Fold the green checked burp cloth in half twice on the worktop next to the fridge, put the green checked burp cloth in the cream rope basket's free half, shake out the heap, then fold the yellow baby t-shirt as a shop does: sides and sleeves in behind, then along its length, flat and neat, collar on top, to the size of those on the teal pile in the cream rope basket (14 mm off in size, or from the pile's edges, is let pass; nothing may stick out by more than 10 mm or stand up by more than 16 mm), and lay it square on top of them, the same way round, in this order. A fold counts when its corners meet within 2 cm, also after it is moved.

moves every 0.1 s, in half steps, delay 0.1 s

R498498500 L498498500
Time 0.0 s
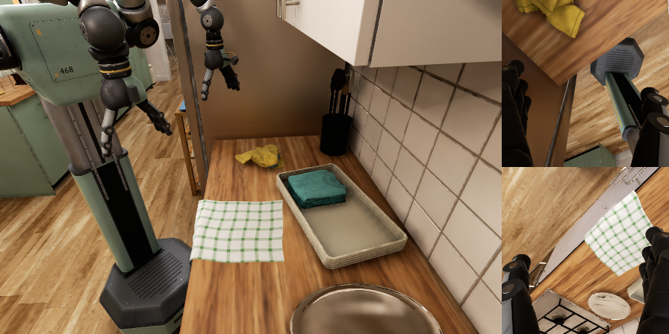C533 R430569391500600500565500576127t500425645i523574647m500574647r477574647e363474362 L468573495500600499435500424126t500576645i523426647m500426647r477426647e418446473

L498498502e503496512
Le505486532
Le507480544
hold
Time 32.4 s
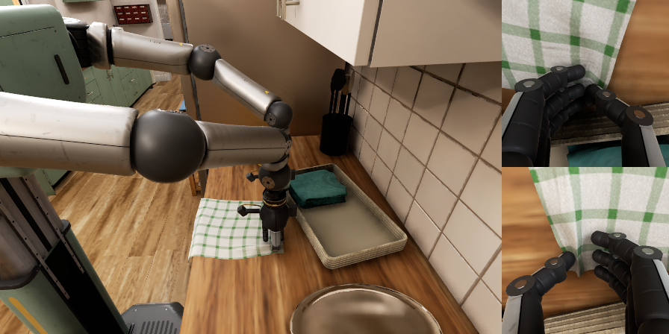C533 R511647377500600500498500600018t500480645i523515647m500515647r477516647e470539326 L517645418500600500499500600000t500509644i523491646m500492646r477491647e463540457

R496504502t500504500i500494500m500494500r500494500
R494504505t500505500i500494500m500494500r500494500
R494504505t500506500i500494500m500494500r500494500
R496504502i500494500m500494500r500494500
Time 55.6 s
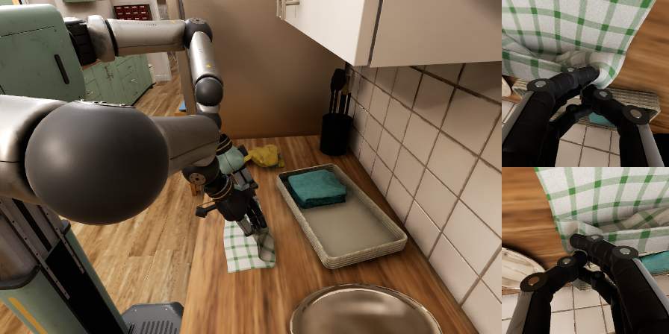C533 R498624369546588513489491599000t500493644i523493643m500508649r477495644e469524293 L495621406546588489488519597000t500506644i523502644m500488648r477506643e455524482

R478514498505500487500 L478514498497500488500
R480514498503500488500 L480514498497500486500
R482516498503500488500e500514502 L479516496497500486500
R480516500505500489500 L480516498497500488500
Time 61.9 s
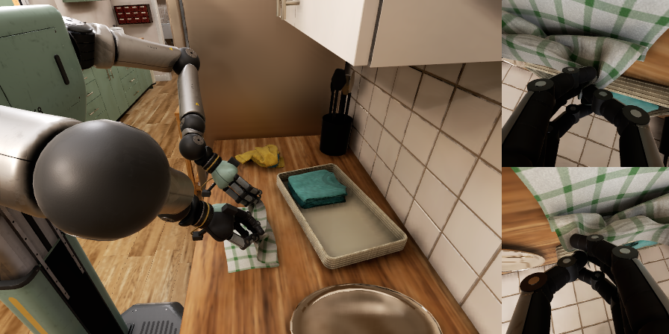C533 R497629368571567521487484598000t500493644i523493643m500508649r477495644e469529292 L499626405572567482498528596000t500506644i523502644m500488648r477506643e439547494

R514470498 L512470497502502504500e508488497
R514468498500502504500 L512468499502502502500e508488495
R514468498502502504500 L512470499504502502500e511488495
R514470497502502504500 L510470497504502504500
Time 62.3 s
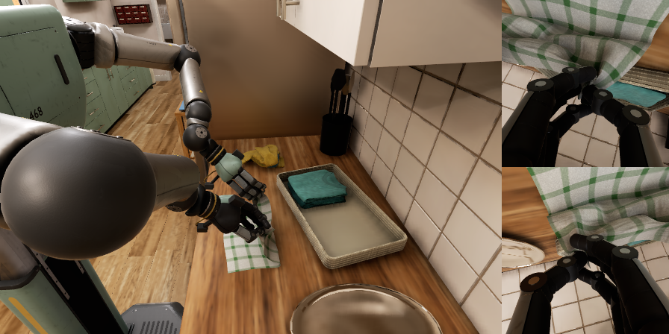C533 R501623368570569520488483598000t500493644i523493643m500508649r477495644e467528288 L502620405571568482499526597000t500506644i523502644m500488648r477506643e440544494

R512470499500502502500 L510470497
R512468499500502504500 L510468497502502502500
R512468499500502504500 L510468499502502502500
R512466499 L510466499502500504500
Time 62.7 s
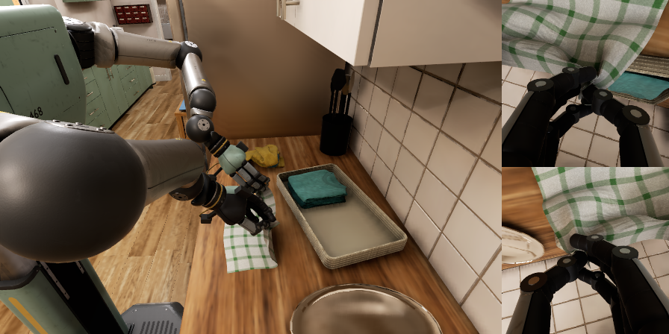C533 R504617368568570520490482598000t500493644i523493643m500508649r477495644e467525285 L504614405569570483500524597000t500506644i523502644m500488648r477506643e442542493

R508468499498500502500 L510470499
R508468499498500504500 L510468499502500504500
R508466501 L508468501
R508466501498500502500 L508466499500500504500
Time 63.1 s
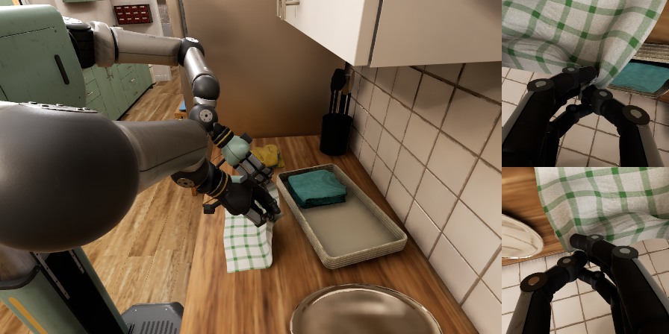C533 R507610368566572520491482598000t500493644i523493643m500508649r477495644e466521285 L507607405568572484500523597000t500506644i523502644m500488648r477506643e445539491

R508468499498500502500e500474504 L508468499
R508464499498500504500 L508466499500500502500
R506466499 L508466499502500504500
R506466499500502502500 L508466499e515474486
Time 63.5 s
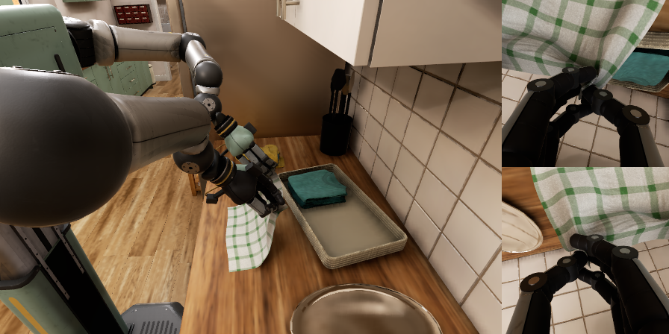C533 R509603368565574519491483598000t500493644i523493643m500508649r477495644e466516285 L509600405566573483499522597000t500506644i523502644m500488648r477506643e447535490

R506466499498502502500 L508466499500500504500e511472491
R508462499498500504500 L506466499500500504500
R506462499 L506464499
R506464499500500502500 L506464499502500502500
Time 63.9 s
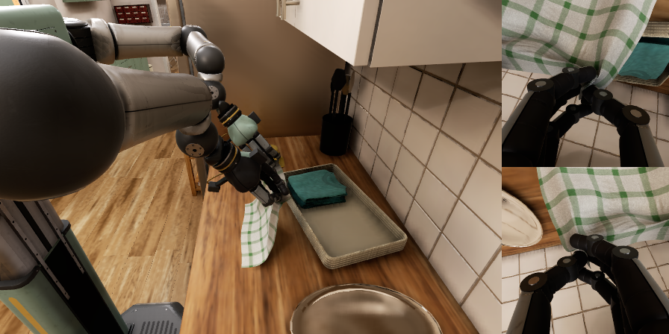C533 R511596368563576518492483598000t500493644i523493643m500508649r477495644e466511285 L511593405564575484499522598000t500506644i523502644m500488648r477506643e450529488

R504464500498500502500 L506464499
R506462499 L506462499
R504462500e496474502 L504464500
R504462500 L506462499
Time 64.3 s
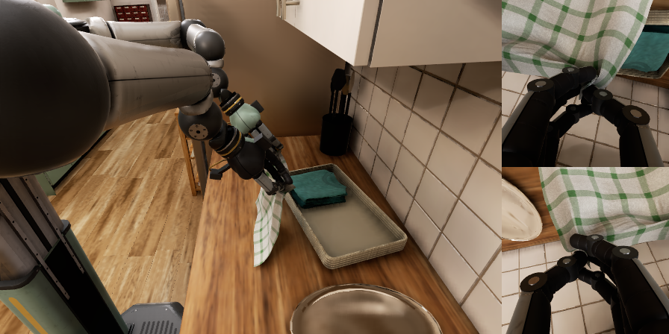C533 R513588368562577518492484598000t500493644i523493643m500508649r477495644e465506285 L513585405563576485499521598000t500506644i523502644m500488648r477506643e451525487

R502462500 L504464500
R502464500 L502466498e506468495
R502470500 L502470498e504464496
R502476500 L502476500e504470496
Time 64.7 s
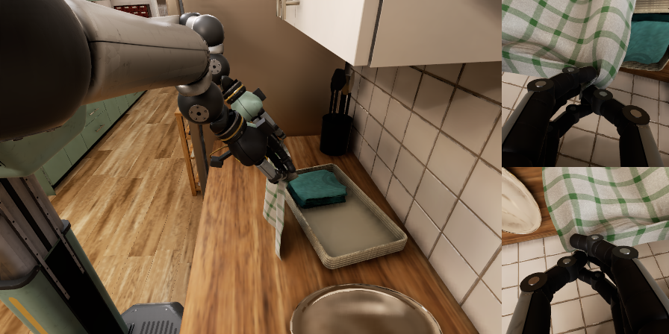C533 R515580368562577518492483598000t500493644i523493643m500508649r477495644e464501285 L514578405563576484499521598000t500506644i523502644m500488648r477506643e452519486

R500484498 L500484500e500480498
R498490500 L500490500e502494498
R498494500 L498494498
hold
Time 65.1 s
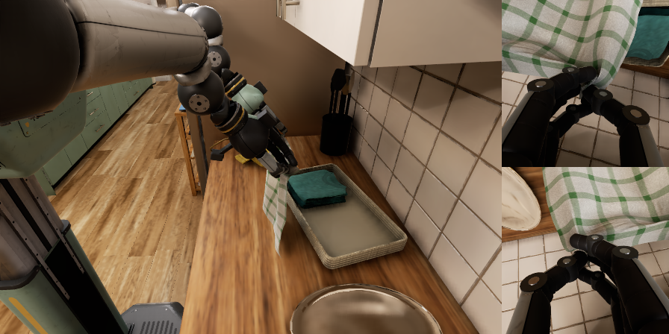C533 R515577368562577518492484598000t500493644i523493643m500508649r477495644e464499285 L515574405563576485499521598000t500506644i523502644m500488648r477506643e452514486

hold
hold
hold
hold
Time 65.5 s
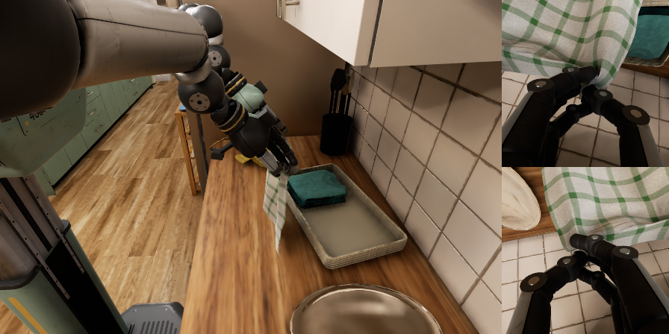C533 R515576368562577518492484598000t500493644i523493643m500508649r477495644e464499285 L515574405563576484499521598000t500506644i523502644m500488648r477506643e452514486

hold
hold
hold
hold
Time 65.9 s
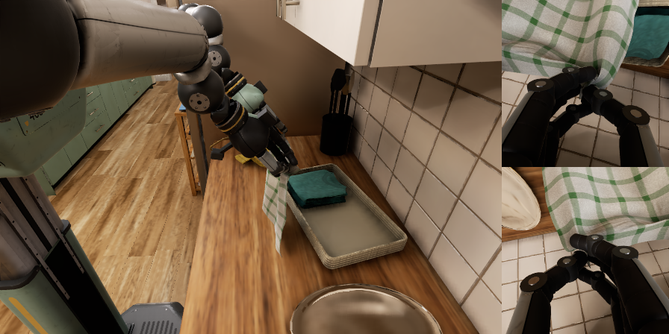C533 R515576368562577518492484598000t500493644i523493643m500508649r477495644e464499285 L515574405563576484499521598000t500506644i523502644m500488648r477506643e452514486

hold
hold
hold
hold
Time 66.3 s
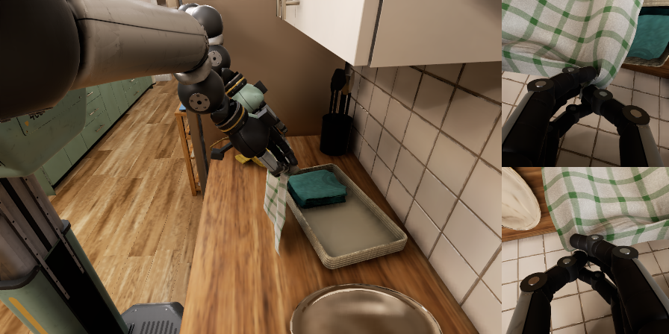C533 R515576368562577518492484598000t500493644i523493643m500508649r477495644e464499285 L515574405563576484499521598000t500506644i523502644m500488648r477506643e452514486

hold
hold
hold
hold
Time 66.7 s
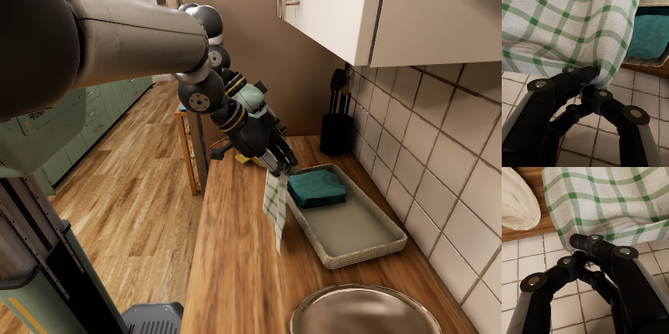C533 R515576368562577518492484598000t500493644i523493643m500508649r477495644e464499285 L515574405563576484499521598000t500506644i523502644m500488648r477506643e452514486

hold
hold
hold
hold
